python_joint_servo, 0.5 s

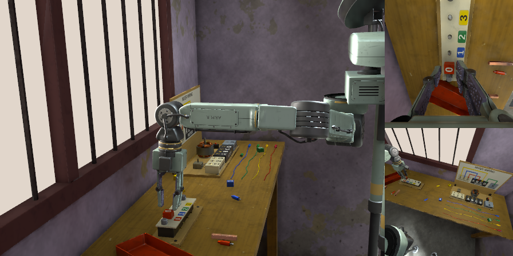R joints -79 105 92 84 78 87 84, 705 350 96, 6 5 -100, -100 -1 -6, 33. Torso joints 617. Base. Camera 307 1441 556, 28 -94 -21, -96 -27 -4
arm.servo_j([-1.373, 1.840, 1.597, 1.458, 1.353, 1.518, 1.474])
arm.gripper.move(0.033)
torso.move(0.617)
base.move(0.000, 0.000, 0.000)

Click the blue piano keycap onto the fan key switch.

arm.servo_j([-1.550, 1.902, 1.501, 2.017, 1.556, 1.279, 0.995])
arm.gripper.move(0.039)
